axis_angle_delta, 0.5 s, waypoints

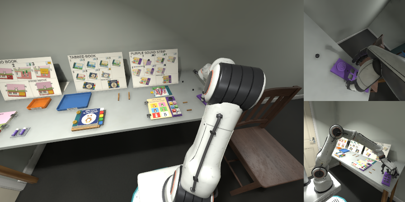R 569 -405 43, 0 0 -100, 20 -98 0, 79, tips 21 17 176, 34 116 178, 9 116 178, -14 57 94, -30 55 85. Base. Camera 21 140 639, 70 -13 -70, -19 -98 0

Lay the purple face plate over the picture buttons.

position: -0.1 0.1 -2.8; rotation: -0.75 0.66 0.05 0.4; gripper: 7.9; thumb: 0.0 0.0 0.0; index: 0.0 0.0 0.0; middle: -0.1 0.0 0.0; ring: 0.0 0.1 0.0; little: 0.0 0.0 0.0
base: 0.0 0.0 0.0
